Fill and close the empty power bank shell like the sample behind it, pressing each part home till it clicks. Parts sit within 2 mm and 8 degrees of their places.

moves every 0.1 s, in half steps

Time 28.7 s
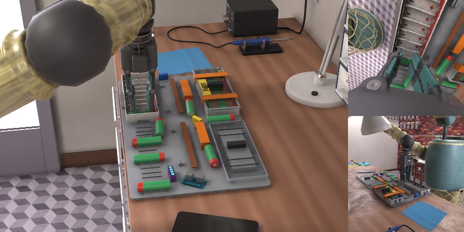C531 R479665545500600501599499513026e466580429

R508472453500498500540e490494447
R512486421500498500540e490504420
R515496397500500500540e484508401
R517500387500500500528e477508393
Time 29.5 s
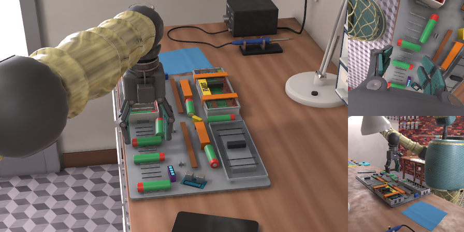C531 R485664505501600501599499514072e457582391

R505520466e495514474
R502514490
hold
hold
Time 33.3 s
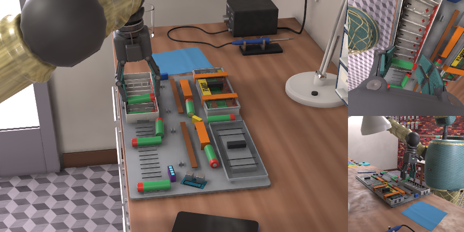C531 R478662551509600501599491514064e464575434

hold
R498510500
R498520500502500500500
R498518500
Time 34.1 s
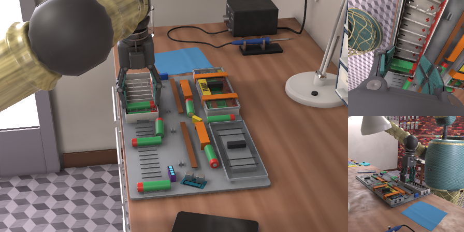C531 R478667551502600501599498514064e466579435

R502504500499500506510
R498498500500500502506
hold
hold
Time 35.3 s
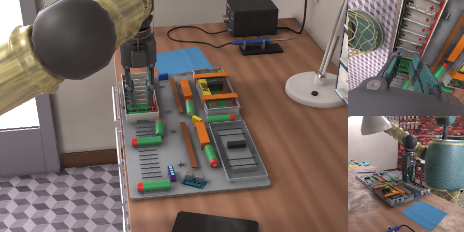C531 R478666551500600500599500514026e467580435

R500510500502500500500
R500516500
R500522500
R500528502
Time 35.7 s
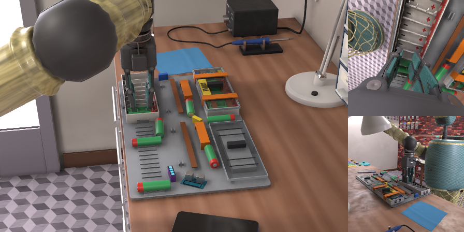C531 R478668551500600501599500514026e467581434

R500530500
hold
R500532500
hold
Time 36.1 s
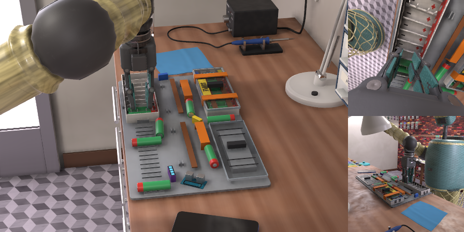C531 R478668551501600500599499514026e467580435

hold
R500520500e507516493
R500508500e506512491
R500492500
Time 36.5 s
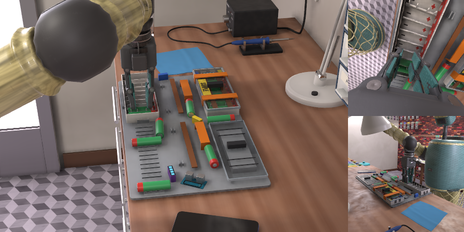C531 R478668551500600500599500514026e467581435

R500476498
R508468483502502498500
R517472465500504500496
R532484441500508500500e496502442
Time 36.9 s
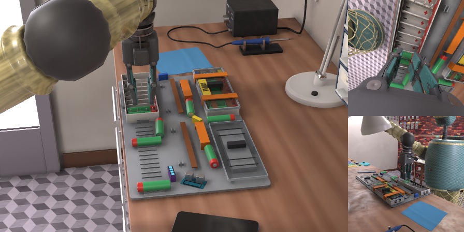C531 R481662546500600501599500512022e466578430

R542494423500510500500e494508427
R543504419500510500500e494510429
R534508432498508500500e494508442
R523514456
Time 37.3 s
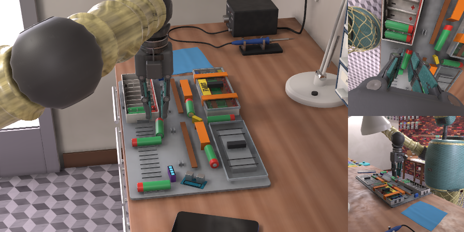C531 R489663530501600501600499505022e464580416

R513516478498502500500
R506512493500502500500
hold
hold
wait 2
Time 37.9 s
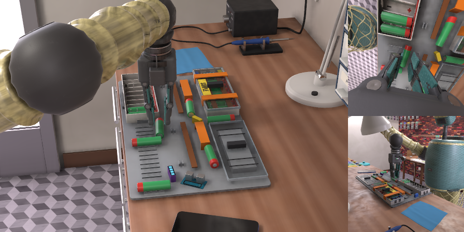C531 R490665529501600501600499504022e464582413

R498514500
R498528500
R500530500
R500520502
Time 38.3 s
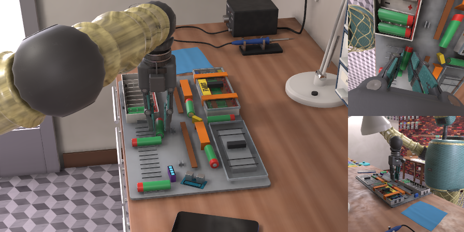C531 R490669528500600501600500504022e465583414

R498510502
R498504500498500500487
hold
hold
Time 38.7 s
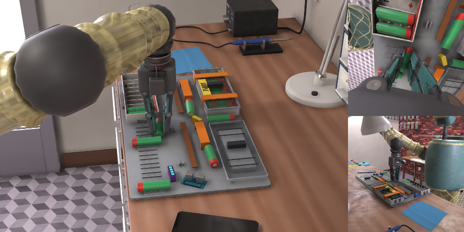C531 R490671529501600500600499504018e465583415

hold
R500496500
R500474500e497498493
R500450502500502500500
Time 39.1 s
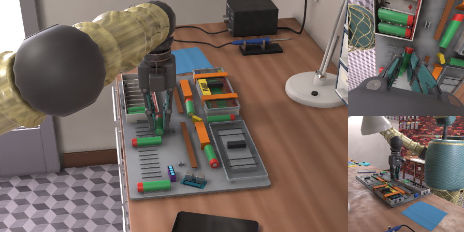C531 R490667529501600500600499504018e465583414

R496448507500512500500
R492462517500526498500
R486478530501546496500e486466528
R482490537503560496500e486464538
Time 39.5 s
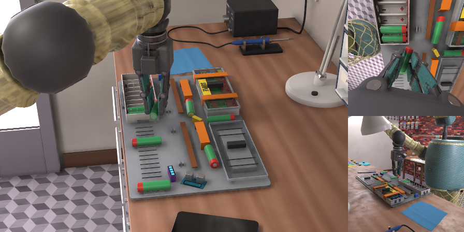C531 R488660533502600500598498478018e462576417

R479496541503568496500e483460545
R479498543503572496500e477456550
R477498544503576496500e475454554
R477498542505576495500e473454554
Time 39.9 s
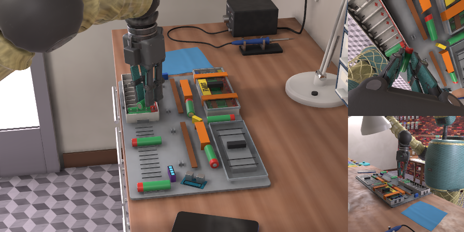C531 R483660542505600500572497431018e457567428

R477500542505574495500e471456553
R479500543507572497500
R480502539507566497500
R483504533505556497500e472468547
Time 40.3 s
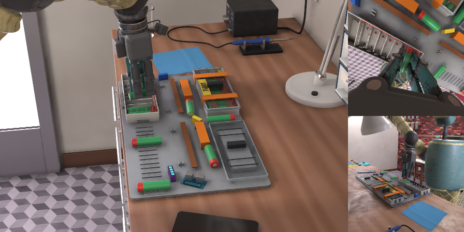C531 R479660551508600501529499404018e451557440

R487510522502540498500
R493514513502524498500
hold
R500502500502502500500
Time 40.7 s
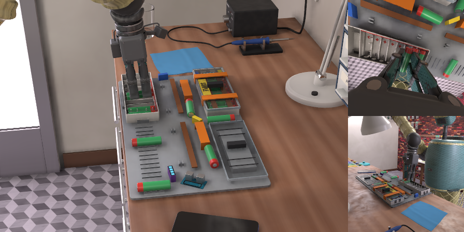C531 R477662553509600501514500401018e448555446

hold
hold
hold
hold
hold
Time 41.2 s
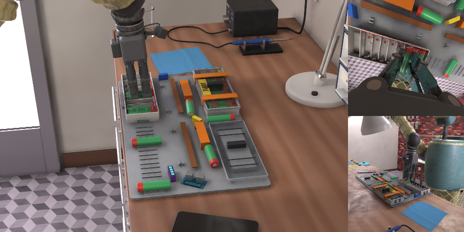C531 R478662553509600502514500401018e448555446

R498512500500500498500
R498520500
R496518501498500498500
R496510501
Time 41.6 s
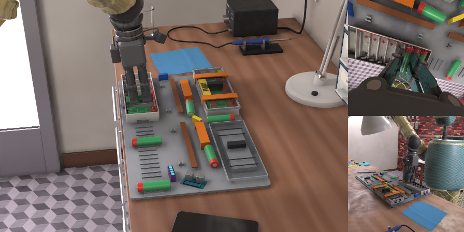C531 R477666553510599501514500401018e448555447

R498510500498498508500
R502510500499500516500e533534490
R504510499499500514500
R502504500499500506510
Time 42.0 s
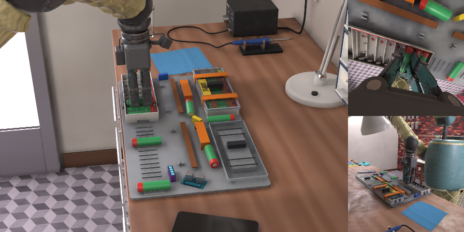C531 R478668553502600500514500401018e452559446

R498498502500500502505
R498500502500500500500
R502500498
hold
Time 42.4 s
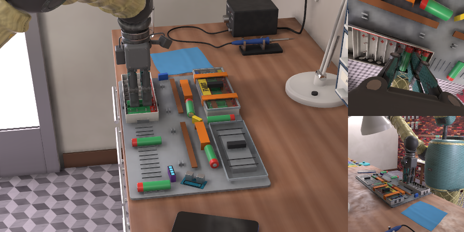C531 R478667553502600500514500401023e453560446

R500494500
R500490502500500500478
R500490500
hold
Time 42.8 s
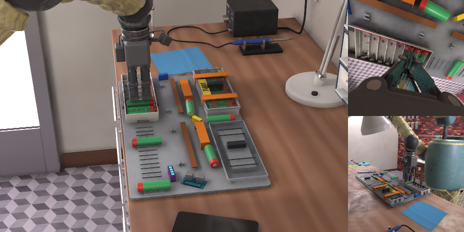C531 R478666553502600500514500401000e452559446

hold
R500502500
R500508502500500502500
R500514502
R500518500
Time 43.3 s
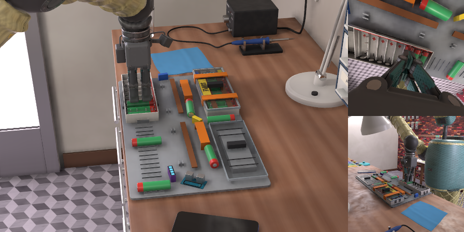C531 R478667553501600500514500401000e453560446

R500524500
R500528500e511516504
R500532500
R500532500
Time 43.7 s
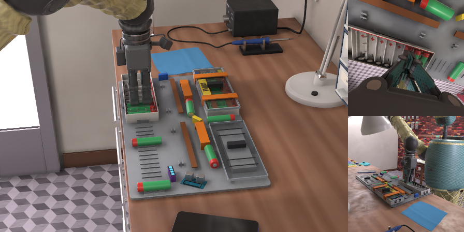C531 R478668553501600501514500401000e454561446

hold
R500532500
hold
R500530500
R500520500
R500508500
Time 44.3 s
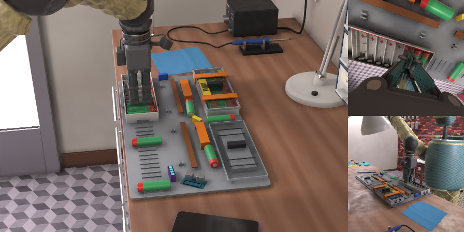C531 R478668553501600500514500401000e454561446

R500490500
R500474498500502500500
R500466488500514500500e487482485
R504472472500530500540e482476478
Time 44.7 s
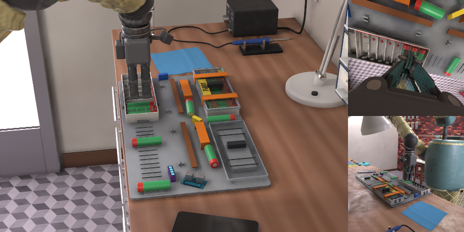C531 R478663551501600500507500400000e451558445

R508486453500550500540e473468472
R509496438500568500540e464462468
R509498428500576500540e458458467
R509498426500576500535e455456470
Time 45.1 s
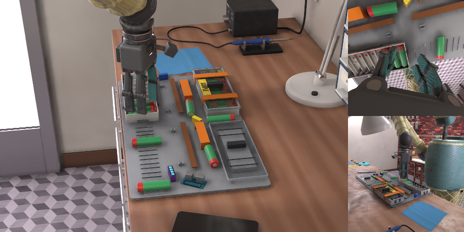C531 R480662538501600500459501409056e444551438

R511500429500576500500e454458476
R511502429500578500500e453460480
R511500429500578500500e452462484
R511500429498576500500e451464488
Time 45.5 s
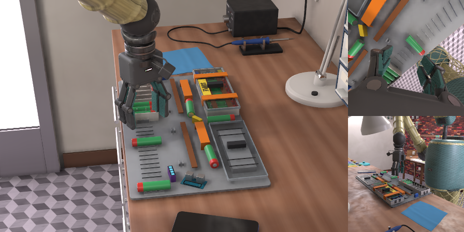C531 R482662522501600501415501447073e434542433

R509504435498570500500e456470495
R508508442500562500500e463474501
R506514462500542500500e478484506
R502518478498524500500e494494509
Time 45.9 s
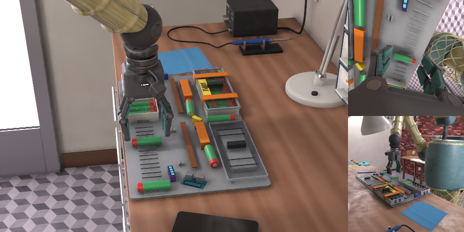C531 R484665512501600501401501483073e427537432

R500514492498510500500e500500508
R500506498e501500504
Re500500502
hold
hold
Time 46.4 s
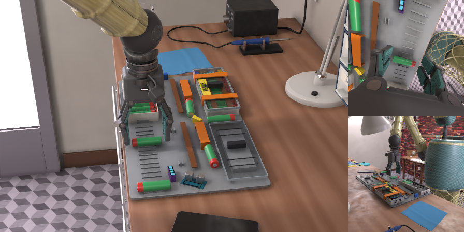C531 R484666511501600500401501486073e426537433

R500510502
R500518502
R500518500
R500512500
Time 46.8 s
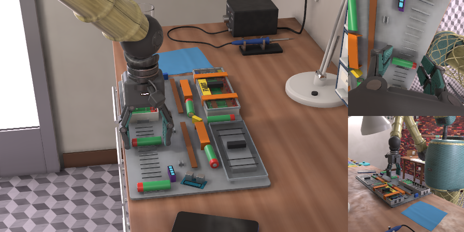C531 R484669511501600500401501486073e428537434

R498506500
R500504500502500502483
hold
R500500500500500500500
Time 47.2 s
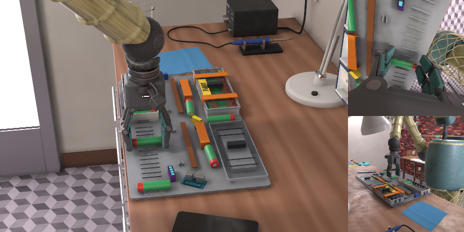C531 R484670511500600501401500486065e429538434

hold
R498496502
R500474500
R502452502500498500500e482490480
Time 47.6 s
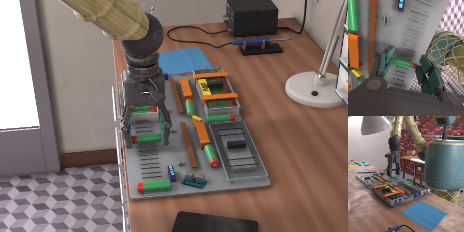C531 R484666511500600500401500486064e427537434

R498446510500486500500e489494475
R496460518500470500500e502502478
R496480530500448498500e520514482
R496492540500432498500e534526484
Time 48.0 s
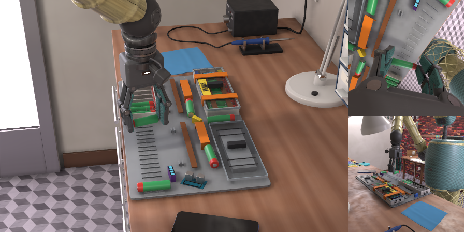C531 R483659516501600500409501458064e427537429

R493498544498424498500e541532488
R493500545498420498500e544536493
R492500547498418498500e544536495
R493500545500420498500e544536497
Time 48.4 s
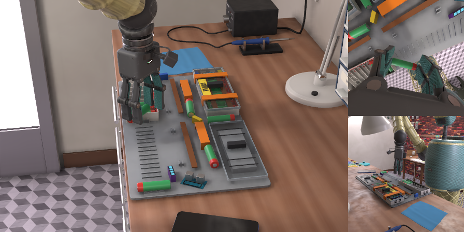C531 R482659526503600500449502414064e436545428

R493500545500420498500e543538501
R493500545498420498500e542538504
R492500547496420497500e541540510
R492500547496420497500e540538512
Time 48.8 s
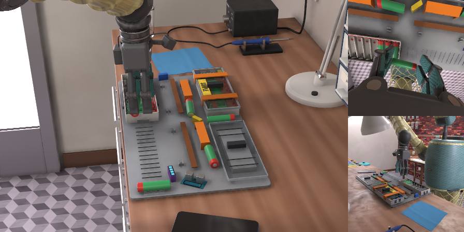C531 R480659535505600500506500400064e445553429

R492500547498418498500e538538514
R493500545498420498500e536536515
R493500545496420497500e535538519
R493500545496420497500e532538523
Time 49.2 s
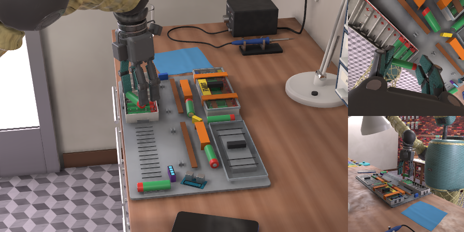C531 R479659545506600501562497421064e453561432

R493502545496420497500e530536524
R493500545495420497500e529536526
R492500547495420497500e528536530
R492500547495422497500e525534530
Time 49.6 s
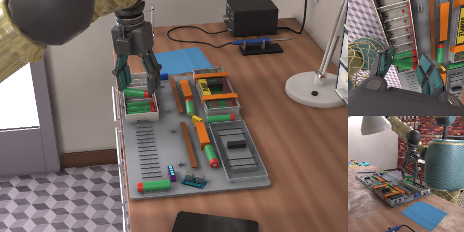C531 R477659555507600501595493470064e460569438

R493502544496426497500e521532529
R495506536496434497500e520530524
R497510526496454497500e514524519
R497514514498474498500
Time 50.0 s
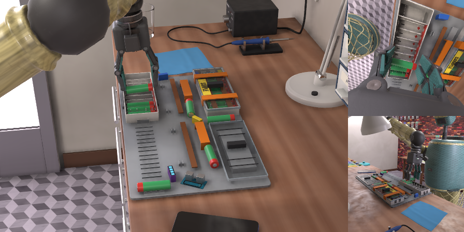C531 R476661562509600501599491511064e464575444

R497510505
R498504502500496500500
hold
hold
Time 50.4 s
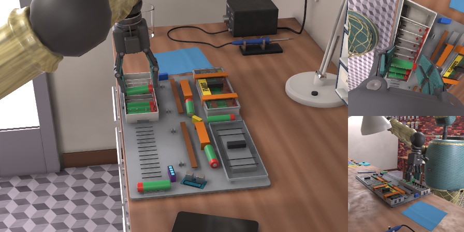C531 R476662563509600502598491515064e464576445

hold
R498510500500502500500
R498520500
R496520499
